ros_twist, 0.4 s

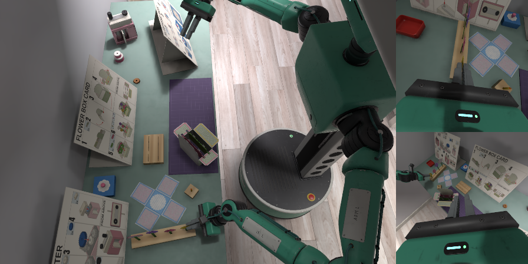R 565 -230 1250, 55 56 -62, 72 -70 0, 13. L 643 367 887, 75 3 -66, 2 -100 -2, 3. Base. Camera 612 540 1989, -4 -45 -89, -99 14 -2

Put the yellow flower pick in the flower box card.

right_twist: {linear: {x: 0.000, y: 0.000, z: 0.000}, angular: {x: 0.00, y: 0.00, z: 0.00}}
right_gripper: {position: 0.013}
left_twist: {linear: {x: -0.022, y: -0.017, z: 0.083}, angular: {x: 0.00, y: 0.01, z: -0.07}}
left_gripper: {position: 0.000}
cmd_vel: {linear: {x: 0.000, y: 0.000}, angular: {z: 0.000}}
